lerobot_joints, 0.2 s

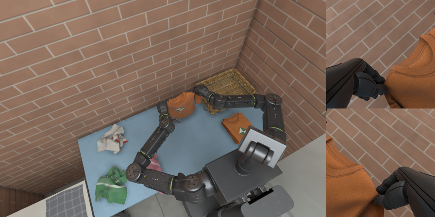R joints 73 48 -77 119 10 -57 74, 599 -98 329, 61 16 -77, 75 19 63, 0, tips 12 34 104, 18 43 106, 4 42 105, -11 38 102, -24 40 92. L joints 60 49 -61 120 12 -57 64, 599 125 330, 62 -15 -77, -75 18 -64, 0, tips 13 -36 105, 19 -45 106, 4 -37 103, -11 -38 102, -24 -40 92. Torso joints 778. Base. Camera -13 329 1328, 50 -16 -85, -41 -91 -7
{"right_j1.pos": 73.1, "right_j2.pos": 47.9, "right_j3.pos": -77.1, "right_j4.pos": 119.0, "right_j5.pos": 10.1, "right_j6.pos": -57.5, "right_j7.pos": 74.3, "right_grip.pos": 0, "right_thumb_x.pos": 11.7, "right_thumb_y.pos": 33.8, "right_thumb_z.pos": 104.3, "right_index_x.pos": 18.4, "right_index_y.pos": 42.6, "right_index_z.pos": 105.7, "right_middle_x.pos": 3.9, "right_middle_y.pos": 41.9, "right_middle_z.pos": 105.1, "right_ring_x.pos": -10.6, "right_ring_y.pos": 38.4, "right_ring_z.pos": 102.4, "right_little_x.pos": -23.6, "right_little_y.pos": 39.6, "right_little_z.pos": 91.7, "left_j1.pos": 60.0, "left_j2.pos": 49.0, "left_j3.pos": -61.4, "left_j4.pos": 119.8, "left_j5.pos": 11.6, "left_j6.pos": -56.8, "left_j7.pos": 63.6, "left_grip.pos": 0, "left_thumb_x.pos": 13.0, "left_thumb_y.pos": -36.0, "left_thumb_z.pos": 105.1, "left_index_x.pos": 18.5, "left_index_y.pos": -45.2, "left_index_z.pos": 106.4, "left_middle_x.pos": 4.2, "left_middle_y.pos": -36.6, "left_middle_z.pos": 103.2, "left_ring_x.pos": -10.9, "left_ring_y.pos": -38.4, "left_ring_z.pos": 102.0, "left_little_x.pos": -23.6, "left_little_y.pos": -39.5, "left_little_z.pos": 92.0, "t1.pos": 777.9, "forward.pos": 0.0, "left.pos": 0.0, "turn_left.pos": 0.0}

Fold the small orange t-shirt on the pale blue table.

{"right_j1.pos": 71.5, "right_j2.pos": 50.5, "right_j3.pos": -79.6, "right_j4.pos": 124.5, "right_j5.pos": 11.5, "right_j6.pos": -60.1, "right_j7.pos": 74.8, "right_grip.pos": 0, "right_thumb_x.pos": 18.5, "right_thumb_y.pos": 71.5, "right_thumb_z.pos": 79.2, "right_index_x.pos": 14.7, "right_index_y.pos": 18.6, "right_index_z.pos": 92.3, "right_middle_x.pos": 4.2, "right_middle_y.pos": 30.7, "right_middle_z.pos": 99.0, "right_ring_x.pos": -10.6, "right_ring_y.pos": 38.6, "right_ring_z.pos": 102.3, "right_little_x.pos": -23.5, "right_little_y.pos": 40.3, "right_little_z.pos": 91.7, "left_j1.pos": 56.7, "left_j2.pos": 52.2, "left_j3.pos": -62.6, "left_j4.pos": 125.4, "left_j5.pos": 13.3, "left_j6.pos": -58.7, "left_j7.pos": 64.0, "left_grip.pos": 0, "left_thumb_x.pos": 18.8, "left_thumb_y.pos": -76.5, "left_thumb_z.pos": 78.0, "left_index_x.pos": 14.7, "left_index_y.pos": -17.9, "left_index_z.pos": 92.7, "left_middle_x.pos": 4.4, "left_middle_y.pos": -29.3, "left_middle_z.pos": 98.8, "left_ring_x.pos": -10.9, "left_ring_y.pos": -38.8, "left_ring_z.pos": 102.3, "left_little_x.pos": -23.5, "left_little_y.pos": -40.3, "left_little_z.pos": 91.9, "t1.pos": 778.6, "forward.pos": 0.0, "left.pos": 0.0, "turn_left.pos": 0.0}
